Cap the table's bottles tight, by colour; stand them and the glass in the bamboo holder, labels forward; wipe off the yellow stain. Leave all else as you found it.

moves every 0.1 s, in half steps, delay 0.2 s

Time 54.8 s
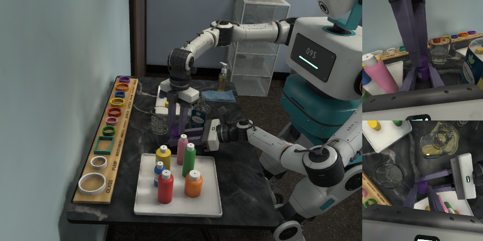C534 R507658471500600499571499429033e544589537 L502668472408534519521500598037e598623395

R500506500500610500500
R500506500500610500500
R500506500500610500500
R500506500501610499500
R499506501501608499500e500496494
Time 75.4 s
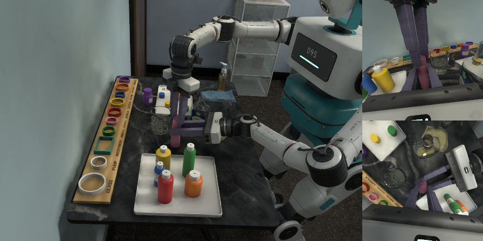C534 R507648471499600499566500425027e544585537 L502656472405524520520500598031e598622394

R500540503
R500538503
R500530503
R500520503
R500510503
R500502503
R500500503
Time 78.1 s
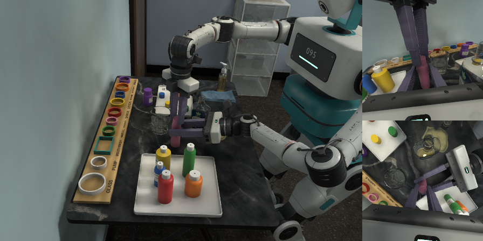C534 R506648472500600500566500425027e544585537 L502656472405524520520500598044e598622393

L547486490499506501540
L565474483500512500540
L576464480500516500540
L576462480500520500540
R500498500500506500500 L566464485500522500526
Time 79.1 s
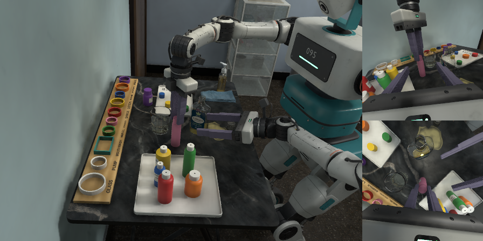C534 R507647472500600500555500416027e544585536 L528645466411525537539501592093e617612373

R500500500500608500500
R500498500499608501500
R500500500499608501500
R500500500499608499500e500494500
R500500500499602499500
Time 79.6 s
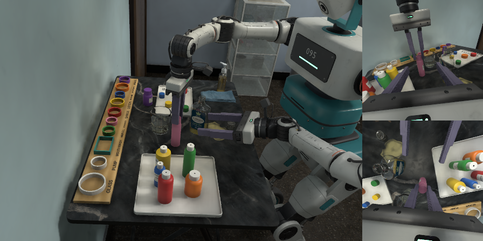C534 R507647471500600500455500411027e544586536 L529644466411525539540500592093e618611372

R500498500500578500500
R500500500500554500500
R500504500500538500500
R500506500500526500500
R500504500500514500500
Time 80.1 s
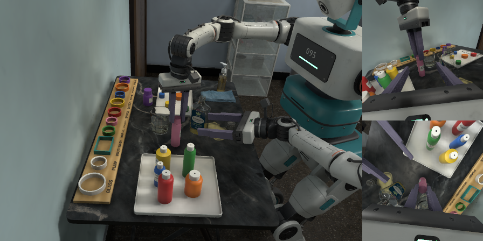C534 R506647471500600500404500472027e544585536 L529644466411525539540501592093e618611372

hold
hold
R500500500500500500512
hold
hold
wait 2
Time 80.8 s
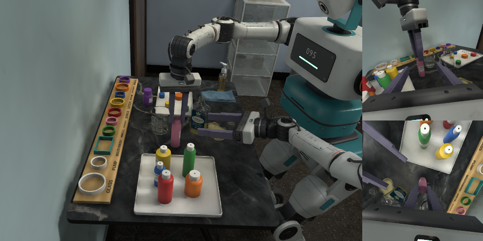C534 R506648471500600500401500485027e544586536 L529644466411525539540501592093e618611372

hold
hold
R500494500
R501484501
R503468503500498500500
R508456508500496500500
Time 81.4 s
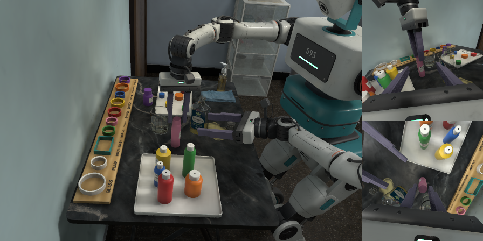C534 R507647471500600500401500485039e544586536 L529644466411525539540501592093e618611372

R524450521500492500500
R540450537500490500500
R558458555500488500500e493478578
R569468567500488500500
R569478567501488499500
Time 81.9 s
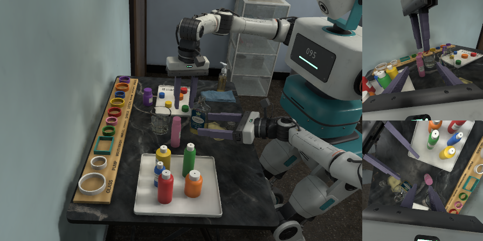C534 R513634478499600500402499479039e543581544 L529644466411524539540501592093e618611372

R559484557500490497500
R541490538500494497500e506492545 L500500500
R524496524503496497500e506484525
R510500510
hold
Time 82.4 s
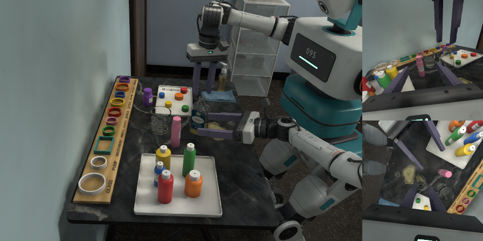C534 R528629492499600499405499470039e543578564 L529644466411524539540501592093e618611372

hold
hold
R501506499
R501512499
R500522500
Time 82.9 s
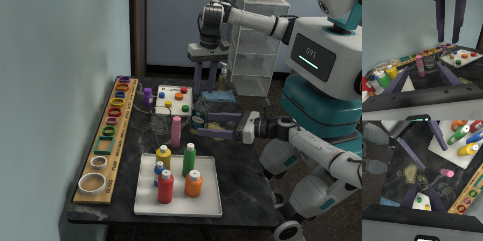C534 R529629493500600500405500469039e544577565 L529644466411525539540501592093e618611372

R500530500
R501534501
R501532501499500499500
R500522500
R500512500500500500475
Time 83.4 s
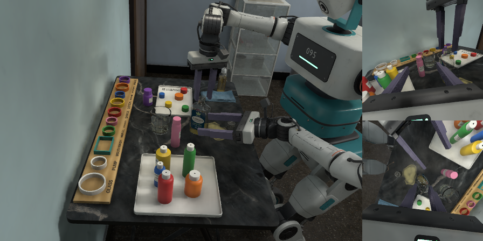C534 R529637493500600500405500469039e543580565 L529644466411525539540501592093e618611372

hold
hold
hold
hold
hold
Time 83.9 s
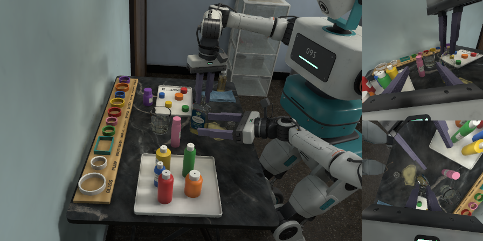C534 R529639493500600500405500470024e543582566 L529644466411525539540501592093e618611372

hold
R499496499
R499492499
R499488501500494500500
R497486503500486500500
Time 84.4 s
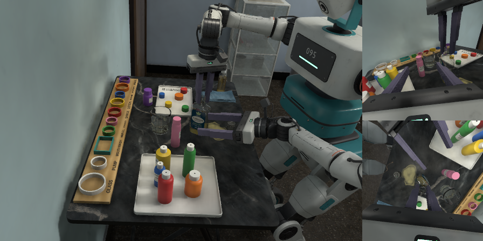C534 R529639493500600500405500470023e543582566 L529644466411525539540501592093e618611372

R493484504500478500500
R492484506500468500500
R489488508500458500500
R486492508500450500500
R484496510500442500500
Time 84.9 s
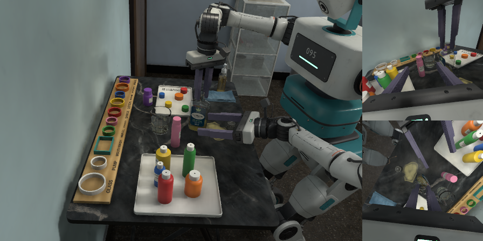C534 R527635494500600500413500450023e543581566 L529644466411525539540501592093e618611372

R483498511500438500500e501498507
R483500511500438500500e501498507
R483500511500438500500e501500507
R483500511501438501500
R483498511501440501500
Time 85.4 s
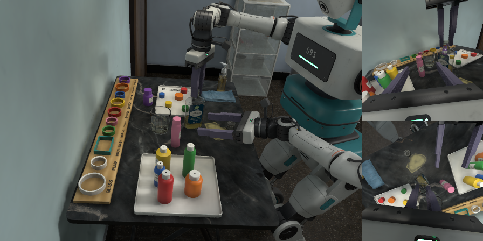C534 R523634497501600500454500411023e544581567 L529644466411524539540501592093e618611372

R484498510500440500500
R484502510500440500500
R486506508500448500500
R487508507500456500500
R490510504500466500500
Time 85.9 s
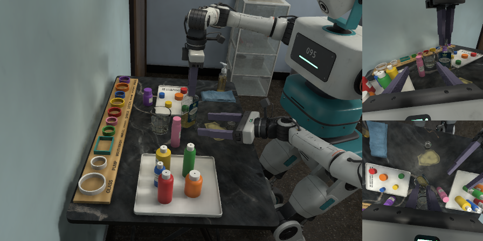C534 R518635500500600500510500400023e544582569 L529644466411525539540501592093e618611372

R494514503500476500500
R497516503500488500500
R499514501500494500500
R500508500
R500504500
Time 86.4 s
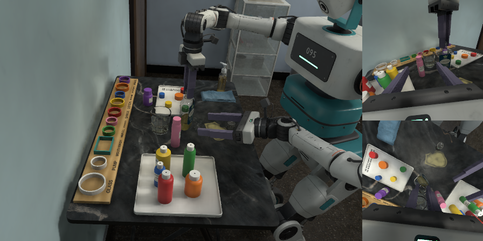C534 R516638501500600500533500405023e544584569 L529644466411525539540501592093e618611372

R500502500
hold
hold
R500502500500500500512
hold
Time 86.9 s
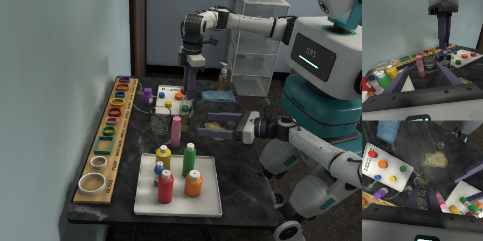C534 R516639501500600500534500406023e544585569 L529644466411524539540501592093e618611372

hold
hold
hold
hold
R501496501
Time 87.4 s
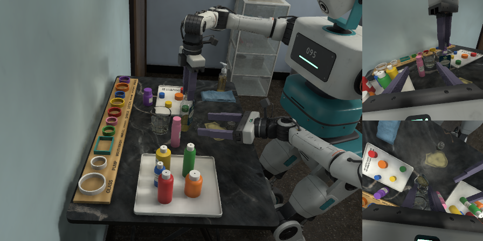C534 R516640501500600500534500406035e544585569 L529644466411525539540501592093e618611372

R500490500
R500478500500498500500e503480503
R501462499500492500500e503474500
R508458500500478500509
R518464499500462500500
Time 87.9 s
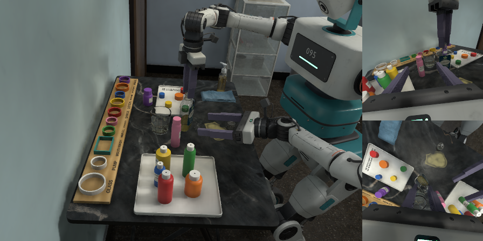C534 R516636501500600500535500406035e544583569 L529644466411525539540500592093e618611372

R534484500500446500500
R551508500500430500500
R565534500500420500500
R575552502500414500500
R581562502500412500500e504526521
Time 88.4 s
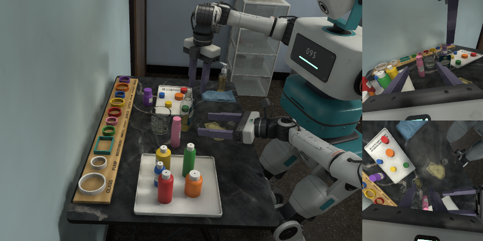C534 R526632501500600500576500435044e544581571 L529644466411524539540501592093e618611372

R582564500501412499500
R582562500501414499500
R582562500500414497500
R576558500499420499500
R564548499500432500500
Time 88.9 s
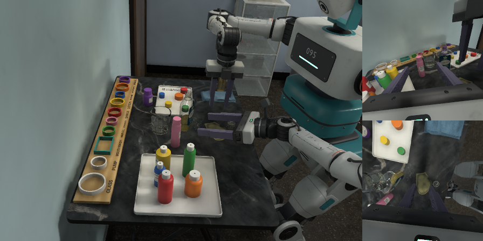C534 R548649501499600500599501513044e545589576 L529644466411525539540501592093e618611372

R547536499500450500500
R528522500501468499500
R516512501500484497500
R506504500499494499500
hold
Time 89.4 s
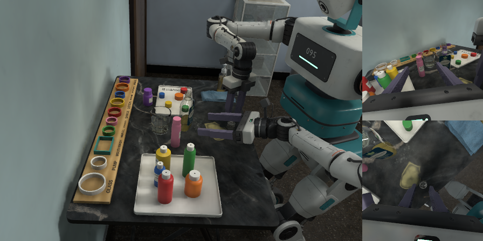C534 R561659501500600500581500558044e545596574 L529644466411525539540501592093e618611372

R500500500
hold
R500504500
R499510501
R499520501
R499530501
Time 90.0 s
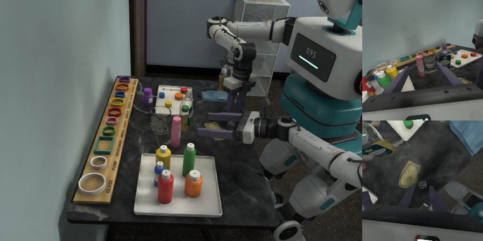C534 R562660501500600500580500560044e545597575 L529644466411525539540501592093e618611372

R499536501
R499538501
R497530500
R500520500
R501510499500500500474
